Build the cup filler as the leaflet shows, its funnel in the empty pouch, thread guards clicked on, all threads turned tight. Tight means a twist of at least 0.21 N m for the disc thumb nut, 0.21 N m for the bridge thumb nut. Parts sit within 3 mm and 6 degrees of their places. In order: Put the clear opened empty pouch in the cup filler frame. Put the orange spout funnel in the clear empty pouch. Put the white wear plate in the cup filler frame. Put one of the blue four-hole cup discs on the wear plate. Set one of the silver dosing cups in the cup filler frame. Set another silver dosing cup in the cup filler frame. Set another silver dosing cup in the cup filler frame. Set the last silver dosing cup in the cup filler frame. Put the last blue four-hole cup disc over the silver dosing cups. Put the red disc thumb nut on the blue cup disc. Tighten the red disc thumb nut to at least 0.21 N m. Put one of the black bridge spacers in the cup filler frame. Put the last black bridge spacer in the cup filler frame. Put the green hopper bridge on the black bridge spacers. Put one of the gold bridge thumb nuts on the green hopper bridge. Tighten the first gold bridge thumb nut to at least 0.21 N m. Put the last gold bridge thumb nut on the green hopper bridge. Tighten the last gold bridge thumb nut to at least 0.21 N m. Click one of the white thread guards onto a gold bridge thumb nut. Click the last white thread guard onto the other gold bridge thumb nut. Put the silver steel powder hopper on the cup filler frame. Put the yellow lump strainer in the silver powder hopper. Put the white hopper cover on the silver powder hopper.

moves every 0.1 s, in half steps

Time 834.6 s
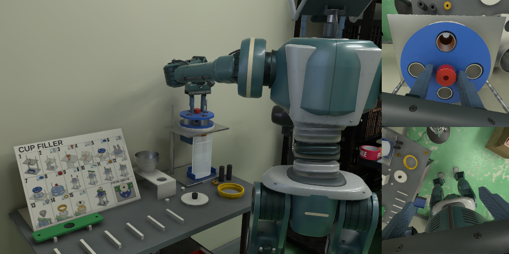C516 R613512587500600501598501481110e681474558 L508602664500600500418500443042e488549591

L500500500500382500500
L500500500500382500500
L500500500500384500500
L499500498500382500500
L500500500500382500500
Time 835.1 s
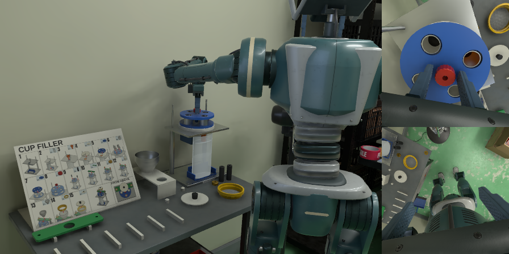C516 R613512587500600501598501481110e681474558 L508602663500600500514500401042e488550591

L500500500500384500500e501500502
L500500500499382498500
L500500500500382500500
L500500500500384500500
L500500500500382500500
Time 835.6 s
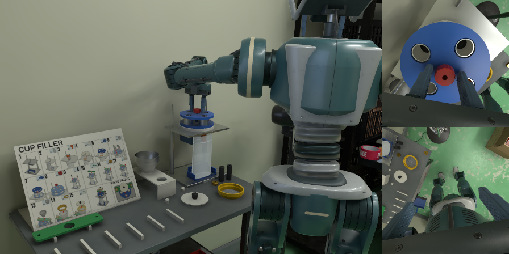C516 R613512587500600501598501481110e681474558 L508602663500600500595500468042e488551591

L500500500500382500500e500500500
L500502500500380500500
L500500500500384500500
L500500500500384500500
L500500500502382499500
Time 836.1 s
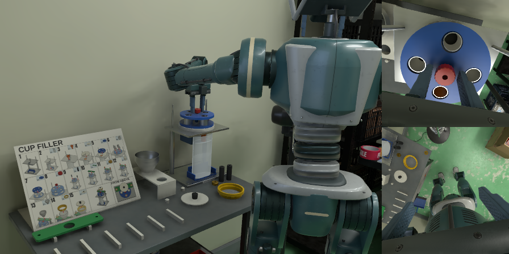C516 R613512587500600501598501481110e681474558 L508602663500600500571500571042e489553591

L500500500502384499500
L500500500500390500477e500500500
L500500500500430500500
L500498500500474500500
L500500500
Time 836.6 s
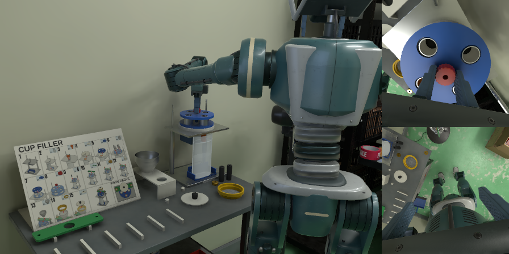C516 R613512587500600501598501481110e681474558 L508602663500600500514500599031e489553591

L500500500500508500500
L500500500500550500500
L500500500500594500500
L500500500500614500500
L501500502500618500500
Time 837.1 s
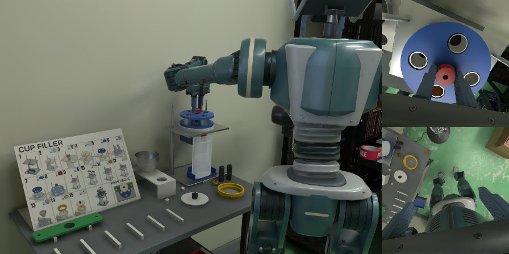C516 R613512587500600501598501481110e681474558 L508602663500600500566500575030e488553591

L501500502500618500500
L501500502500618500500e498490501
L501500502500618500500
L501500502500618500500
L501500502500618500500
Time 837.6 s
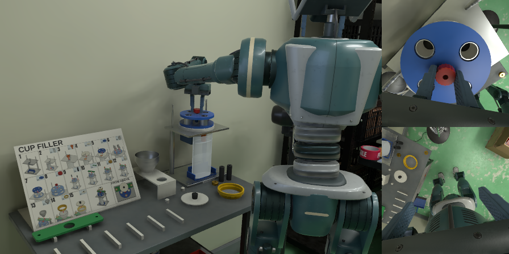C516 R613512586500600501598501481110e681474558 L508602663500600500593500463030e488551591

L501500502500620500500
L503500501500618500500
L503500501500618500500e498490501
L503500501501618502500
L503500501501618502500
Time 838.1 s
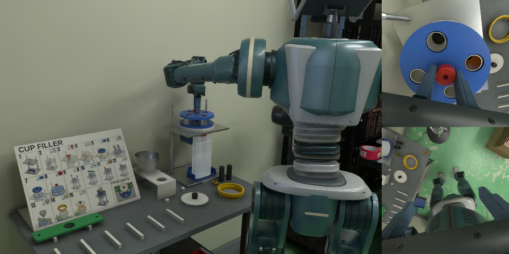C516 R613512587500600500598501481110e681474558 L508602663500600500509500400030e488550591

L503498501500620500500
L503498501500618500500
L503498501500620500500
L502498499500618500500
L502498499500618500500e497490499
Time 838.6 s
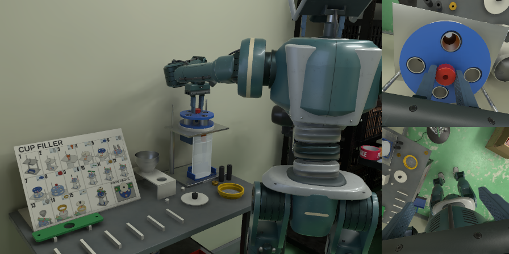C516 R613512587500600501598501481110e681474558 L508602664500600500421500439030e488550591

L502498499500610500512
L502498499500568500500
L502500499500526500500
hold
hold
hold
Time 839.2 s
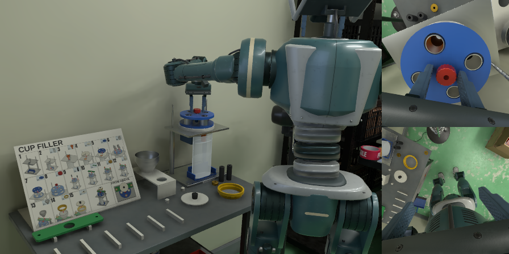C516 R613512587500600501598501481110e681474558 L508602664500600500401500488042e488548591

hold
L500500500500450500500
L500500500500400500500
L500500500500382500500
L500500500500382500500
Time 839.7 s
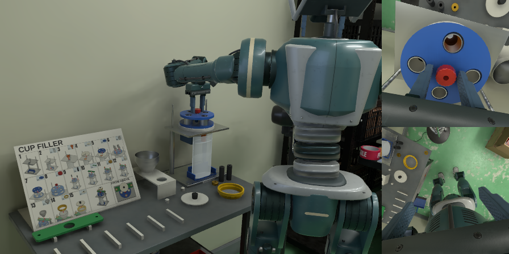C516 R613512587500600501598501481110e681474558 L508602664500600500432500427042e488549591

L500500500500382500500e499498498
L499500498500384500500
L497498499500384500500
L500500500500382500500
L501500502500380500500
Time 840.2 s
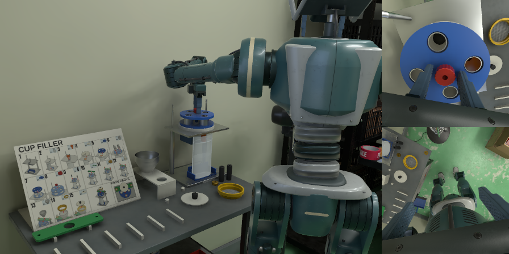C516 R613512587500600501598501481110e681474558 L508602663500600500535500406042e488550591

L500500500500382500500
L500500500500384500500e500500500
L500500500500382500500
L500500500500382500500
L500502500499384498500
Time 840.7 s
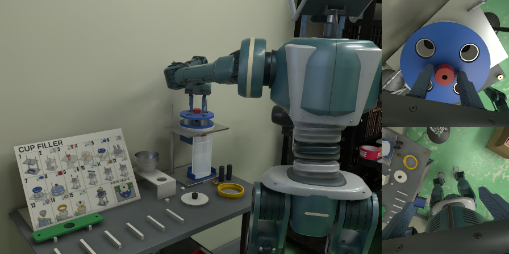C516 R613512587500600501598501481110e681474558 L508602663500600500599500490042e488551591

L500500500500382500500
L500500500500382500500e500500500
L502500499502384499500
L500498500502382499500
L500500500500382500500
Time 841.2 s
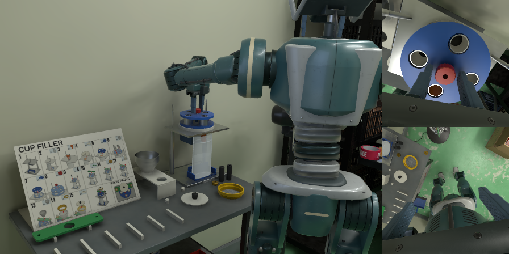C516 R613512586500600501598501481110e681474558 L508602663500600500553500585042e488553591

L500500500500390500477
L498500501500432500500
L500500500
hold
L500500500500508500500
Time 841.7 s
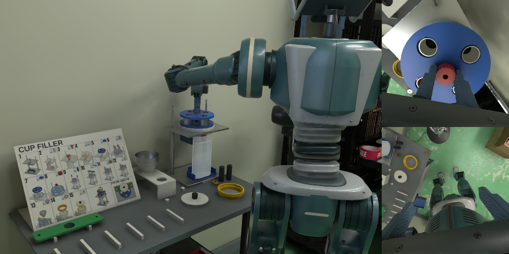C516 R613512587500600501598501481110e681474558 L508602663500600500515500599030e489554591

L500500500500550500500
L500500500500594500500e496492497
L500500500500614500500
L501500502500618500500
L501500502500618500500
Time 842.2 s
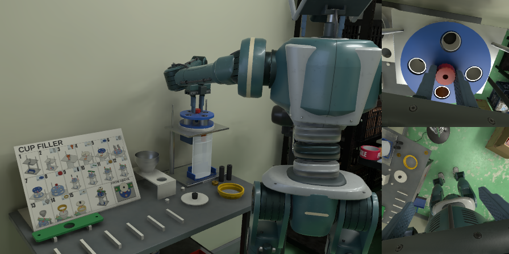C516 R613512586500600501598501481110e681474558 L508602663500600500587500549030e488553591

L501500502500618500500
L501500502500618500500e497490499
L501500502500620500500
L501500502500618500500
L501500502500618500500
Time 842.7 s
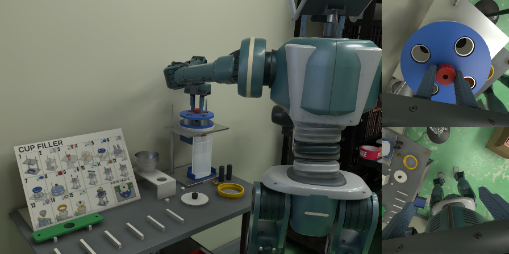C516 R613512586500600501598501481110e681474558 L508602663500600500583500444030e488551591

L503500501500620500500
L503500501500618500500
L503500501500618500500e498490501
L503500501500616500500
L503500501500618500500
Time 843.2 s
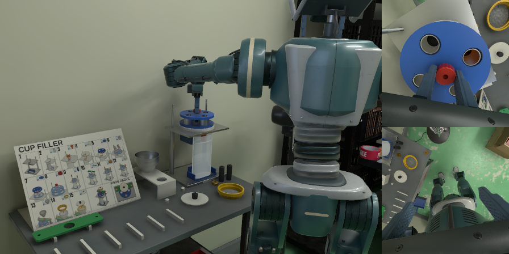C516 R613512587500600501598501481110e681474558 L508602663500600500487500401030e488550591

L503500501500620500500
L503500501500620500500
L502500499500620500500
L502500499500618500500e497490499
L502500499500610500512
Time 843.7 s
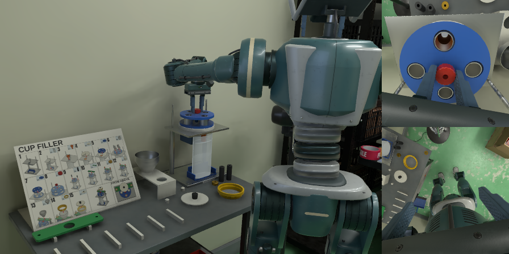C516 R613512587500600501598501481110e681474558 L508602664500600500406500467030e488549591

L502500499500570500500
L502500499500524500500
hold
hold
hold
L500500500500450500500
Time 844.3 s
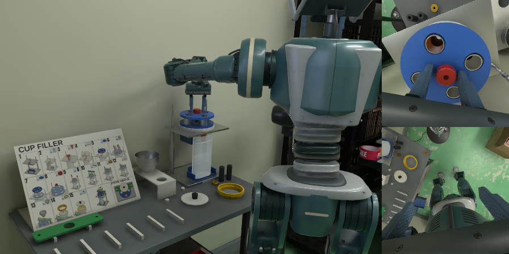C516 R613512587500600501598501481110e681474558 L508602663500600500401500487042e488548591

L500500500500402500500
L500500500500384500500
L500500500500384500500
L500498500500382500500
L500500500500382500500e500500500
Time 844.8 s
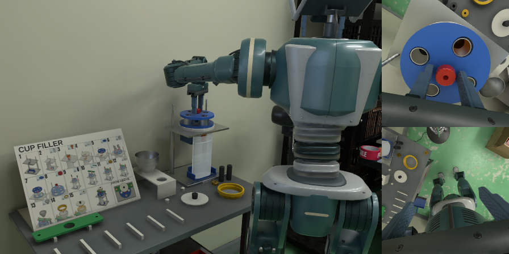C516 R613512587500600501598501481110e681474558 L508602663501600500459500409042e488550591

L500500500500382500500
L498500501500384500500
L500500500500382500500
L500500500500382500500e500500500
L500500500500382500500
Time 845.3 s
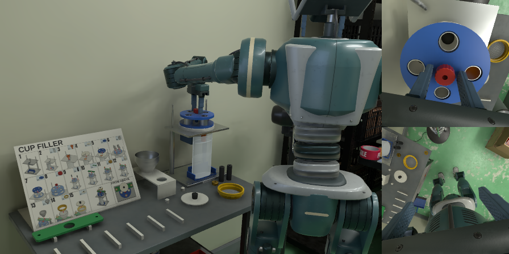C516 R613512587500600501598501481110e681474558 L508602663500600500564500423042e488551591

L500500500500382500500
L500500500500384500500
L500500500500384500500
L500500500499382498500e501500502
L500500500499382498500
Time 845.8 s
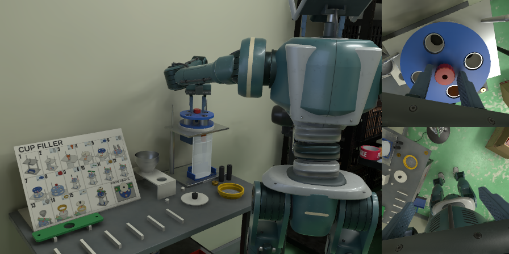C516 R613512587500600501598501481110e681474558 L508602663500600500597500523042e488552591

L500498500500382500500
L500500500500382500500
L500500500500382500500
L500500500500390500477
L500502500500430500500
